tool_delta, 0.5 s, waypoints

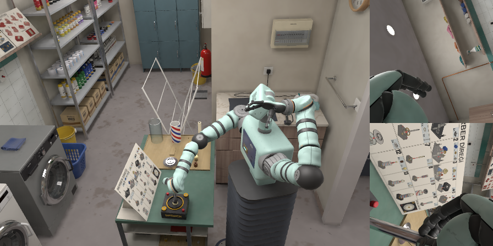R -142 1234 1179, 32 70 63, -89 0 45, 5, tips 13 30 104, 20 45 104, 5 50 105. L 240 629 921, -71 21 -67, 68 44 -58, 81, tips 13 10 103, 18 -89 104, 3 -90 105. Base. Camera 2340, -3 57 82, 100 6 0

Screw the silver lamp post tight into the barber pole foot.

R499500502500500500505t500497501i500504500m499503500 L500500499500500500500t500500500i500500500 B500500500
